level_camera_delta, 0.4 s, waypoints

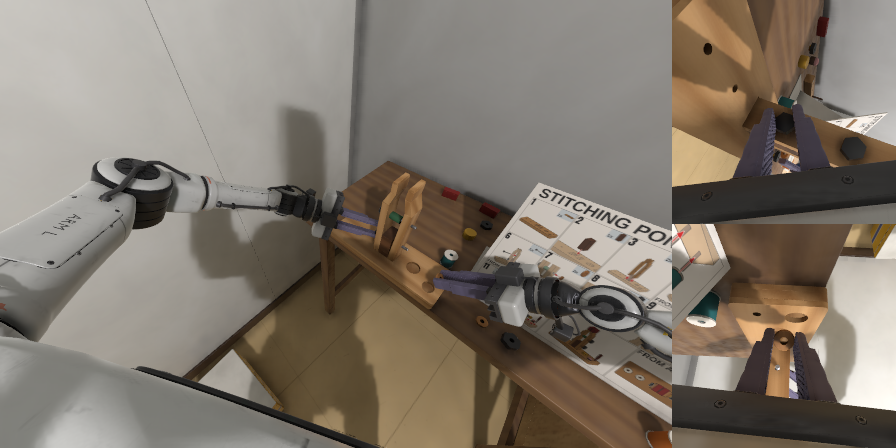R 257 491 277, -55 64 54, -74 -7 -67, 24. L 109 480 430, 93 36 -4, 35 -87 36, 22. Base. Head 15 47. Camera 562, 0 73 68, 100 0 0

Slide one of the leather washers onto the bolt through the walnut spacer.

R485495520536498529476 L500500500500500500478 B500500500 E500500
